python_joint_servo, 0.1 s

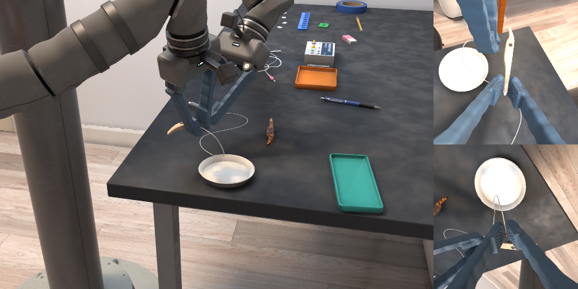R joints 39 27 -41 106 110 -134 118, 476 -104 90, -5 25 -97, -25 -94 -23, 2. L joints 59 33 -79 97 115 -66 144, 456 -32 75, -17 -66 -73, -97 26 0, 6. Camera 870 -792 487, -40 78 -48, 89 46 0
right.servo_j([0.681, 0.465, -0.720, 1.846, 1.923, -2.337, 2.052])
right.gripper.move(0.002)
left.servo_j([1.028, 0.570, -1.386, 1.687, 2.007, -1.159, 2.521])
left.gripper.move(0.006)

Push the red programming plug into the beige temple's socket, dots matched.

right.servo_j([0.675, 0.480, -0.761, 1.965, 1.818, -2.356, 2.116])
right.gripper.move(0.000)
left.servo_j([1.026, 0.561, -1.403, 1.683, 1.961, -1.143, 2.550])
left.gripper.move(0.000)
